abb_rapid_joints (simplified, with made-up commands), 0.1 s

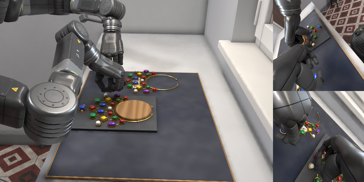R joints 80 3 -81 104 35 -98 81, 451 111 33, 1 0 -100, 99 17 1, 0, tips 16 40 106, 20 51 107, 7 44 65, -10 42 58, -21 41 53. L joints 73 68 -65 110 110 -70 -51, 422 235 46, 0 0 -100, -4 100 0, 7, tips 17 -31 106, 18 -63 108, 6 -43 74, -10 -40 66, -21 -39 60. Torso joints 184. Base. Camera 556 -702 491, -3 88 -48, 100 4 1
T_ROB_R: MoveAbsJ [80.1,2.8,-80.8,103.7,35.1,-98.3,81.0], v10, fine, tool0;
T_ROB_R: g_MoveTo 0.0;
T_ROB_R: Set_thumb [16.0,40.3,106.0];
T_ROB_R: Set_index [20.1,51.0,107.4];
T_ROB_R: Set_middle [6.8,44.0,65.4];
T_ROB_R: Set_ring [-10.0,42.0,58.4];
T_ROB_R: Set_little [-21.3,41.1,53.0];
T_ROB_L: MoveAbsJ [73.5,67.5,-64.5,110.4,109.5,-69.9,-51.4], v10, fine, tool0;
T_ROB_L: g_MoveTo 6.9;
T_ROB_L: Set_thumb [17.4,-31.1,106.5];
T_ROB_L: Set_index [17.9,-62.6,107.7];
T_ROB_L: Set_middle [6.3,-43.4,74.0];
T_ROB_L: Set_ring [-10.1,-40.4,65.8];
T_ROB_L: Set_little [-21.5,-38.7,59.5];
Set_torso [184.1];
Set_base [0.0,0.0,0.0];

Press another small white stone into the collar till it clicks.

T_ROB_R: MoveAbsJ [78.7,2.7,-81.8,106.8,33.9,-100.5,83.4], v150, fine, tool0;
T_ROB_R: Set_thumb [17.3,42.1,105.1];
T_ROB_R: Set_index [20.3,49.5,106.5];
T_ROB_R: Set_middle [6.8,43.9,66.9];
T_ROB_R: Set_ring [-10.0,41.0,60.4];
T_ROB_R: Set_little [-21.1,41.3,53.5];
T_ROB_L: g_MoveTo 7.4;
T_ROB_L: Set_thumb [17.4,-30.6,106.3];
T_ROB_L: Set_index [18.0,-62.3,107.5];
T_ROB_L: Set_middle [6.3,-43.5,73.8];
T_ROB_L: Set_little [-20.8,-38.8,59.1];
Set_base [0.1,0.0,0.0];
